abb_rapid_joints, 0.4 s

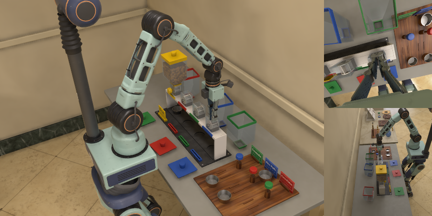R joints -10 25 -2 114 0 40 8, 465 61 953, 0 -1 -100, 0 -100 1, 8. Torso joints 391. Base. Camera -274 -1068 1945, 33 76 -57, 89 -44 -8
MoveAbsJ [-10.3,25.3,-2.2,114.1,0.4,40.3,8.2], vmax, fine, tool0;
g_MoveTo 8.0;
Set_torso [391.0];
Set_base [0.0,0.0,0.0];

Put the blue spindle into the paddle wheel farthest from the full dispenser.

MoveAbsJ [-7.2,24.8,-3.2,107.0,2.5,53.0,8.0], vmax, fine, tool0;
g_MoveTo 14.0;
Set_base [0.1,0.0,0.0];
